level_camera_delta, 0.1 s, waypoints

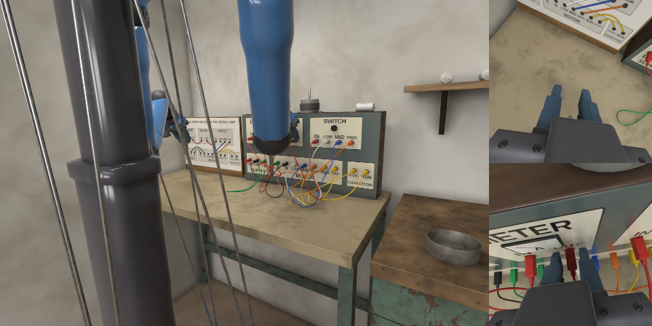R 193 151 1116, 40 74 54, 80 0 -60, 26. L -267 140 1170, 22 75 63, 94 0 -33, 27. Base. Camera 373, -1 22 98, 100 5 0

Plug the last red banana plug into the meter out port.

R500500500500500500498 L500500500 B500500500
